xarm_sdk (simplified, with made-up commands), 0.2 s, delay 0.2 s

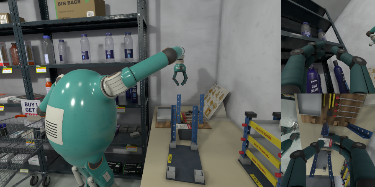R 569 -356 354, 2 -4 -100, 61 -79 4, 16, tips 0 -17 145, 12 16 147, -12 16 146. L 288 250 321, 50 -26 83, -5 -96 -27, 15, tips 0 17 145, 12 -15 146, -12 -15 146. Base. Camera -545 -814 539, 78 59 -21, 59 -80 -3
right.set_servo_cartesian([568.8, -356.3, 354.3, 177.5, 0.4, 37.6])
right.set_gripper_position(106)
right.move_thumb(0.0, -17.0, 145.4)
right.move_index(11.5, 16.1, 146.6)
right.move_middle(-11.5, 15.6, 146.5)
left.set_servo_cartesian([287.5, 249.8, 321.0, -18.2, -29.5, -173.8])
left.set_gripper_position(102)
left.move_thumb(0.0, 16.8, 145.2)
left.move_index(11.5, -15.5, 146.3)
left.move_middle(-11.5, -15.5, 146.3)
base.move(0.0, 0.0, 0.0)

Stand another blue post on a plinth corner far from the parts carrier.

right.set_servo_cartesian([571.3, -357.2, 302.7, 177.5, 0.2, 28.7])
right.set_gripper_position(105)
right.move_thumb(0.0, -16.9, 145.4)
right.move_index(11.5, 16.2, 146.5)
right.move_middle(-11.5, 15.7, 146.1)
left.set_servo_cartesian([287.0, 249.7, 321.5, -18.2, -29.4, -173.8])
left.set_gripper_position(104)
left.move_thumb(0.0, 16.7, 145.2)
left.move_index(11.5, -15.8, 146.4)
left.move_middle(-11.5, -15.8, 146.4)
base.move(-0.1, 0.1, 0.0)
